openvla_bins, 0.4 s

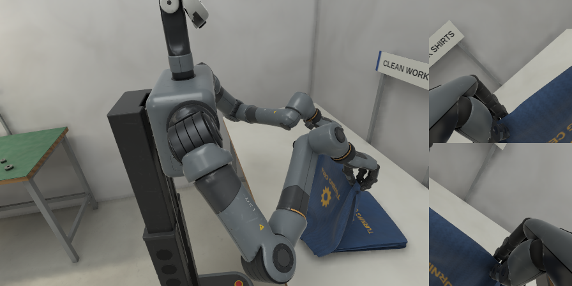R 442 119 793, 20 83 52, 98 -20 -6, 2, tips 18 34 124, 24 53 126, 6 52 124, -13 47 121. L 438 17 967, 21 85 49, -98 19 8, 5, tips 13 -32 124, 24 -53 126, 6 -54 125, -13 -50 122. Base. Camera 1655, -11 -86 -51

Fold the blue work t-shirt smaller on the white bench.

102 101 110 128 130 124 0 128 128 128 128 128 128 128 128 128 128 128 128 102 100 111 128 130 124 0 128 128 128 128 128 128 128 128 128 128 128 128 128 128 128
